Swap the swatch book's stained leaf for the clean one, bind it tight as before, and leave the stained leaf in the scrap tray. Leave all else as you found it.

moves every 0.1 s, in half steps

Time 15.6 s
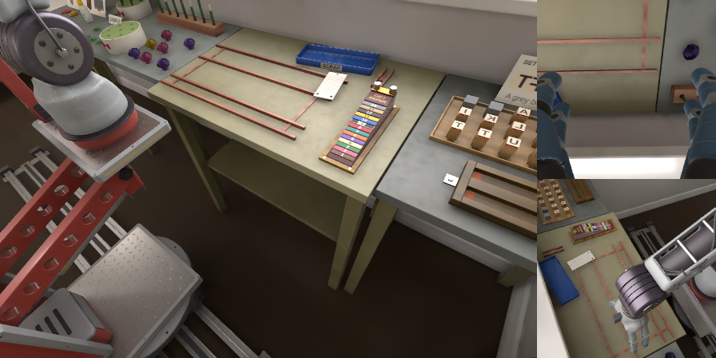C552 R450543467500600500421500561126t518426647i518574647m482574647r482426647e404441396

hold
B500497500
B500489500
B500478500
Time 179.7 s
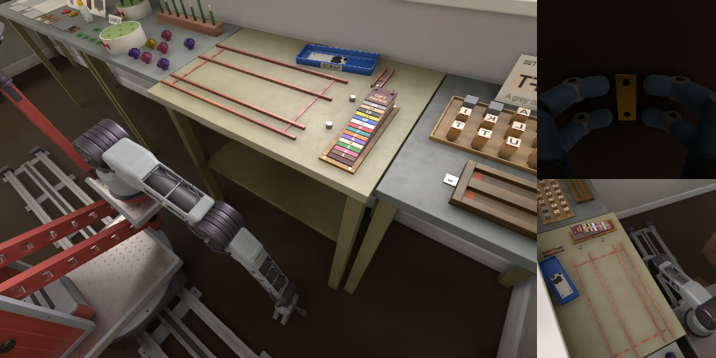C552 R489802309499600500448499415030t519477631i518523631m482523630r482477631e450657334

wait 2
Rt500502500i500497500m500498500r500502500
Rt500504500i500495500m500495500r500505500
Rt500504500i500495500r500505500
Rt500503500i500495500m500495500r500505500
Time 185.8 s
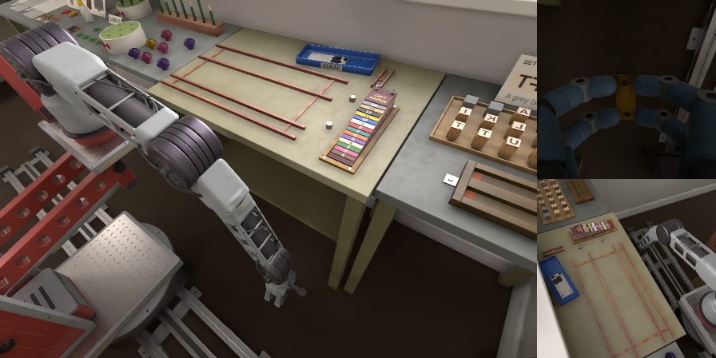C552 R489728309500600500448500415014t519484630i518514631m482515631r482485631e454582334

R498458499e498458499
R498458499i500496498m500494496r500507496e498458499
R500462500e498464499
R502470501e497472501
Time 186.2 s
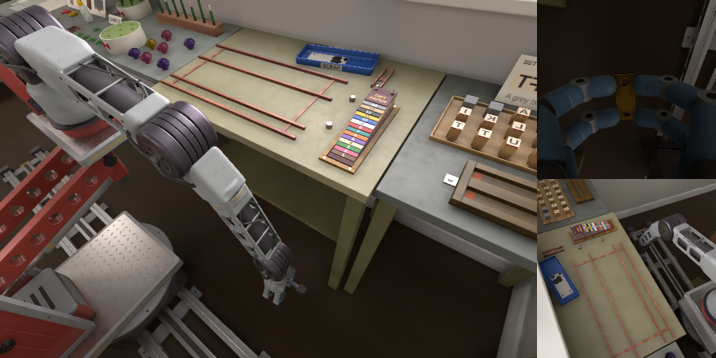C552 R489720309500600500448500415014t519484630i518514631m482515630r482485631e453573333

R502478501i500496499m500494497e496480503
R499488502
hold
hold
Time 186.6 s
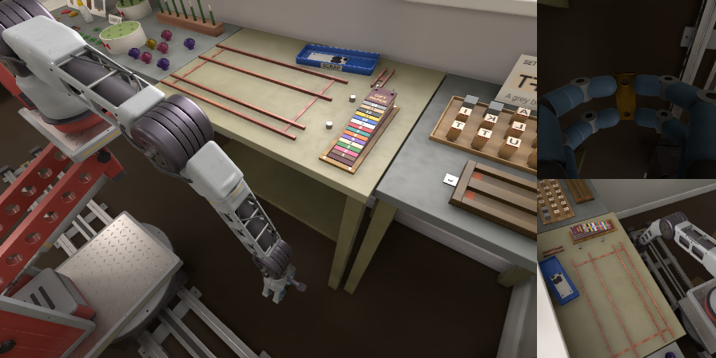C552 R489717309500600500448500415014t519484630i518514631m482515631r482485631e453571333

hold
hold
R500492500
R502484501
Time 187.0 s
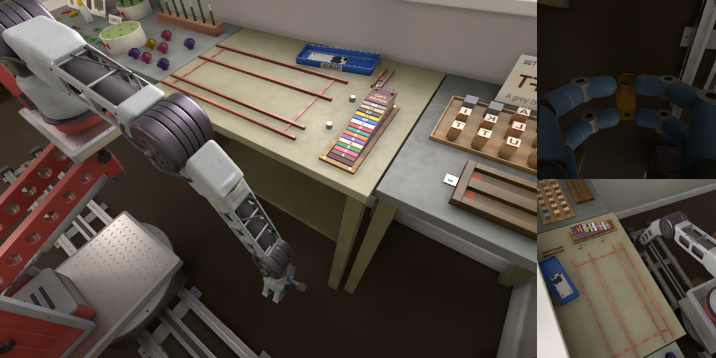C552 R489716309500600500448500415014t519484630i518514631m482515631r482485631e453570333

R502470501500498500500
R499456502500496500500
R500432500500488500500
R499414502499482502500
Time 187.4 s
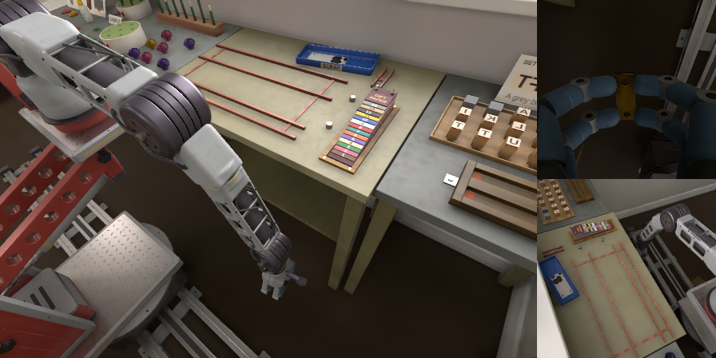C552 R489705310500600500453500412014t519484630i518514631m482515631r482485631e455560332

R499396502499474502500
R498386503502468501500
R498380503502466501500
R498380503500464500500
